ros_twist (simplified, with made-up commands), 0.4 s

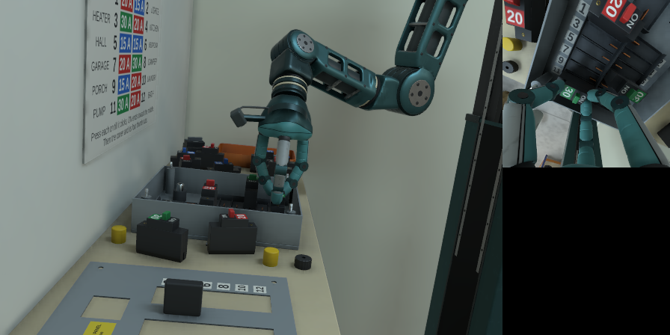R 427 160 72, 2 1 -100, -19 -98 -1, 28, tips 0 -46 153, 9 5 153, -9 5 153. Base. Camera 605 980 300, -15 -96 -23, -99 13 10

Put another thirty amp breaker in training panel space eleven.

twist: {linear: {x: 0.000, y: 0.000, z: 0.000}, angular: {x: 0.00, y: 0.00, z: 0.00}}
gripper: {position: 0.039}
thumb: {thumb_x: 0.000, thumb_y: -0.166, thumb_z: 0.020}
index: {index_x: -0.001, index_y: 0.000, index_z: -0.001}
middle: {middle_x: 0.008, middle_y: -0.001, middle_z: 0.005}
cmd_vel: {linear: {x: 0.000, y: 0.000}, angular: {z: 0.000}}
